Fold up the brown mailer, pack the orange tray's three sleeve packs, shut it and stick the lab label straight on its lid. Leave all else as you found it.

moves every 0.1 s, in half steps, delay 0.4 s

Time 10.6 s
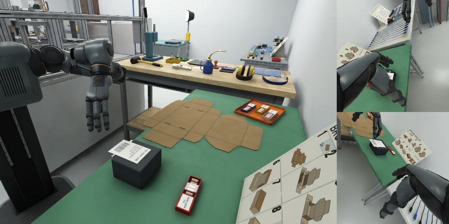C526 R390571319500600500600500499096t517487622i529606623m506607625r482607621e291572313 L444571384500600501483499599096t517513622i529394623m506393625r482393621e434563487

E580518
E609525
E627529
E630530
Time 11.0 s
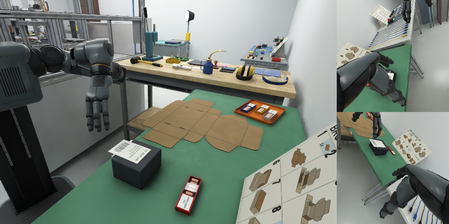C526 R390571319500600500600500499096t517487622i529606623m506607625r482607621e291572313 L445571384500600500483500599096t517513622i529394623m506393625r482393621e434564487

E618527
E591520
E555512
hold
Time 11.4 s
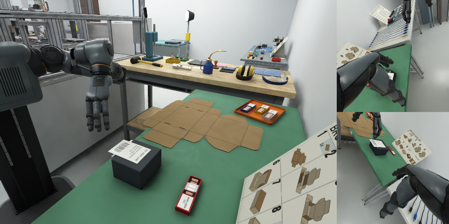C526 R390571319500600500600500499096t517487622i529606623m506607625r482607621e291572313 L445571384500600500483500599096t517513622i529394623m506393625r482393621e434564487

hold
hold
hold
hold
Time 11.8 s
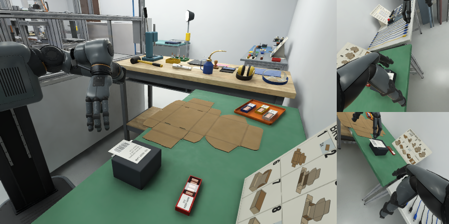C526 R390571319500600500600500499096t517487622i529606623m506607625r482607621e291572313 L445571384500600500483500599096t517513622i529394623m506393625r482393621e434564487

hold
E498500
E485500
E461499
E429498
E399497
E373496
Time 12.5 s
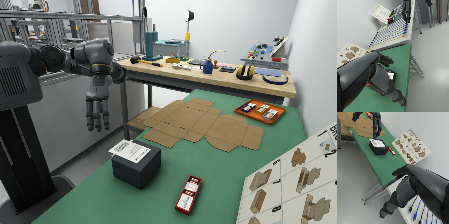C526 R390571319500600500600500499096t517487622i529606623m506607625r482607621e291572313 L445571384500600500483500599096t517513622i529394623m506393625r482393621e434564487

E355495
E347495
E348495
E359495
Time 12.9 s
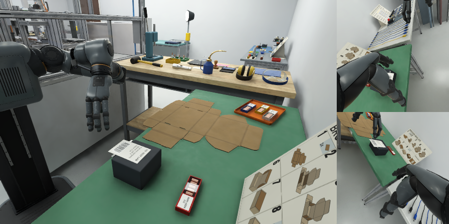C526 R390571319500600500600500499096t517487622i529606623m506607625r482607621e291572313 L445571384500600500483500599096t517513622i529394623m506393625r482393621e434564487

E379496
E408497
E442498
hold
